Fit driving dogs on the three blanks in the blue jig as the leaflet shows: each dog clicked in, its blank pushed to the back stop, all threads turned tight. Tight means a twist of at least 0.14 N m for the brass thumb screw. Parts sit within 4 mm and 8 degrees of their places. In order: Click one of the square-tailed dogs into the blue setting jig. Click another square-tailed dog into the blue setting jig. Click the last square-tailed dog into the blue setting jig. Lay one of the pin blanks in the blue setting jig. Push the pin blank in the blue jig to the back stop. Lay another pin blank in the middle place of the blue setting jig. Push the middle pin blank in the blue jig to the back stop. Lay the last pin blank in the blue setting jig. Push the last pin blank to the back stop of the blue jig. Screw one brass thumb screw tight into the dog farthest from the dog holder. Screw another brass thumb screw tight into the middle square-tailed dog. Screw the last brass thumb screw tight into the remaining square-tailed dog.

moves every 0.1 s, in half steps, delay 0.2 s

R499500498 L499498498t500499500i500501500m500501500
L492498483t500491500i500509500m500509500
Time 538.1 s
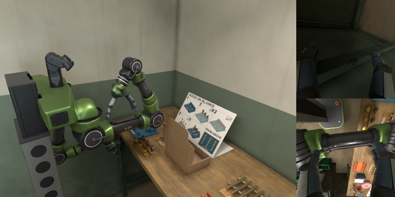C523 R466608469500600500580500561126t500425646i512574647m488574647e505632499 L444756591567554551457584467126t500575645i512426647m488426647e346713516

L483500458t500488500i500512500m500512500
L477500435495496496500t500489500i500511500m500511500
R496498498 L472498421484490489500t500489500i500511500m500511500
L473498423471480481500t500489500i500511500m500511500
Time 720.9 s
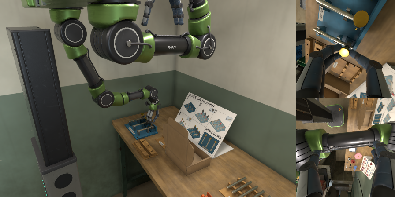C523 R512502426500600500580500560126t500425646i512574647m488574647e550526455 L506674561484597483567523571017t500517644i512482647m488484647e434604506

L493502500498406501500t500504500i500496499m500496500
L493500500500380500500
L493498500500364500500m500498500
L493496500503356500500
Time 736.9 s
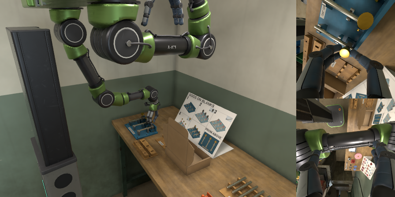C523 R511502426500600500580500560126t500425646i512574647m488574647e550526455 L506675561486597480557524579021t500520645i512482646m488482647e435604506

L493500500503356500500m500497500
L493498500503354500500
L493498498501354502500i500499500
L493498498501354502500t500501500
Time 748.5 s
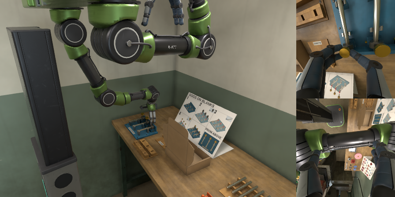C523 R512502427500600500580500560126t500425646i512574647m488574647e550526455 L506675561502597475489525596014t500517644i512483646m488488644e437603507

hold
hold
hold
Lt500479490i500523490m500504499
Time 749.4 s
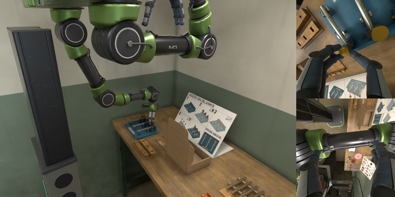C523 R512502426500600500580500560126t500425646i512574647m488574647e550526455 L507675561495597477520524595016t500518645i512480647m488490644e436604506

Lt500508500i500493499m500488500
Lt500508500i500492499m500483501
Lt500507500i500495499m500482501
Lt500504501m500488502
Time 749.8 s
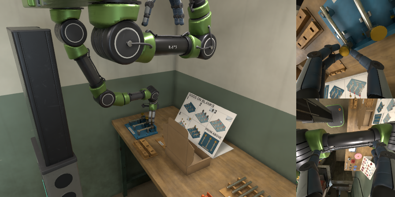C523 R512502426500600500580500560126t500425646i512574647m488574647e550526456 L506675561495597477521523595027t500523645i512476647m488483645e435604506

Lm500497501
L500498497
Lm500503500
L499486498
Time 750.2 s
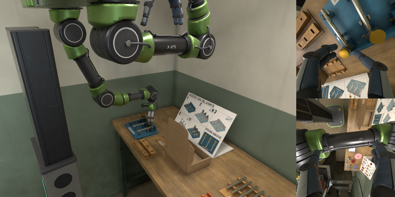C523 R511502426500600500580500560126t500425646i512574647m488574647e550526456 L505675562495597477521524595041t500529645i512472646m488469646e435604506

L498468497
L496444498
L494424495
L479414488
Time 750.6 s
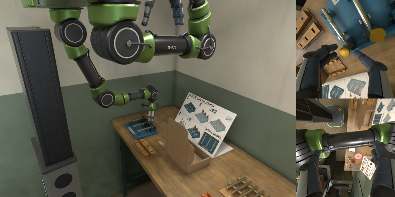C523 R512502426500600500580500560126t500425646i512574647m488574647e550526455 L506673561495597477521524595040t500529646i512472646m488472646e435604506

L455414476
L441426467
L441442467
L454460475
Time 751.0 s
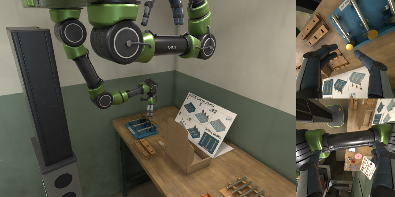C523 R512502426500600500580500560126t500425646i512574647m488574647e550526455 L503660560496597477521523595040t500529646i512472646m488472646e432605504

hold
hold
hold
hold
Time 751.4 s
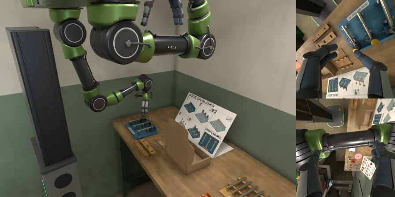C523 R511502426500600500580500560126t500425646i512574647m488574647e550526455 L495652555496597477521523595040t500529646i512472646m488472646e426607499

hold
hold
L498498497
hold
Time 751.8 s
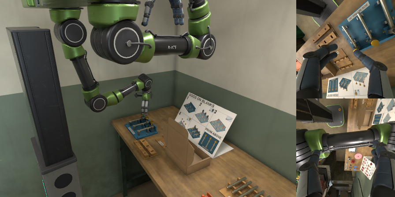C523 R512502426500600500580500560126t500425646i512574647m488574647e550526455 L495652556495597477521524595040t500529646i512472646m488472646e426607499

hold
hold
hold
hold
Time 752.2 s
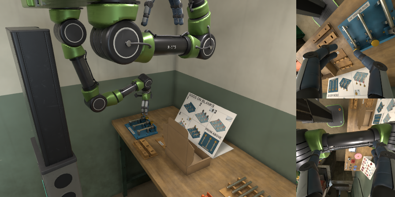C523 R511502426500600500580500560126t500425646i512574647m488574647e550526455 L495652555495597477521524595040t500529646i512472646m488472646e426607499

hold
hold
hold
hold
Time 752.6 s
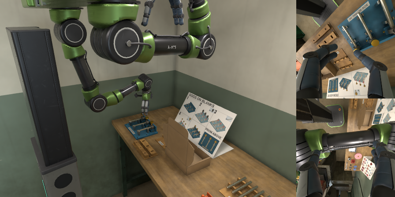C523 R511502426500600500580500560126t500425646i512574647m488574647e550526455 L495652555495597477521524595040t500529646i512472646m488472646e426607499

hold
hold
hold
hold
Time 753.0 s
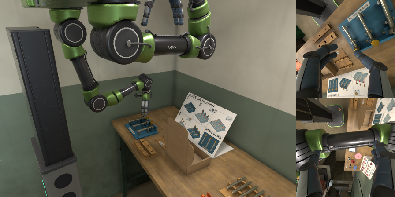C523 R511502426500600500580500560126t500425646i512574647m488574647e550526455 L495652555495597477521524595040t500529646i512472646m488472646e426607499

done
